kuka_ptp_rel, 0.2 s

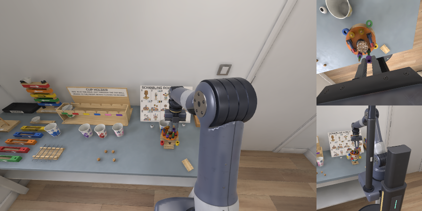R joints -11 33 83 2 75 10, 472 87 976, -19 -1 -98, 1 -100 1, 17. Torso joints 493. Base. Camera 26 158 1528, 76 3 -65, 5 -100 0

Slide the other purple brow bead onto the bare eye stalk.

PTP_REL {A1 -0.10, A2 -0.37, A3 0.89, A4 0.02, A5 -0.52, A6 0.08}
GRIP(0.0)
